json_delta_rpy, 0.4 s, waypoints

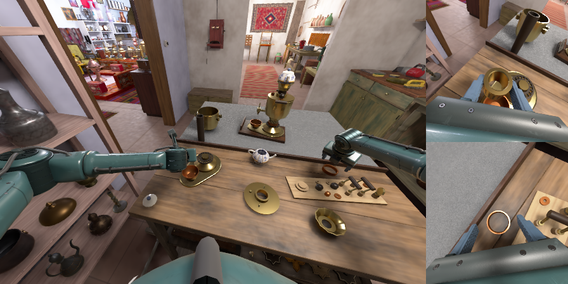R 559 -586 65, 26 -42 -87, -85 -53 1, 84. L 576 110 126, 79 6 -62, 9 -100 1, 53. Base. Head -2 38. Camera 116 -3 549, 79 -2 -62, -3 -100 0

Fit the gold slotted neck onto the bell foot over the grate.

{"right": {"position": {"x": 0.0, "y": -1.9, "z": -0.6}, "rotation": {"roll": 0.0, "pitch": -0.1, "yaw": -0.2}}, "left": {"position": {"x": 26.6, "y": -51.9, "z": -3.7}, "rotation": {"roll": 0.0, "pitch": -0.1, "yaw": 0.0}, "grip": 0.39}, "base": {"forward": 0.0, "left": 0.1, "turn_left": 0.0}, "head": {"pan": 0.1, "tilt": 0.0}}
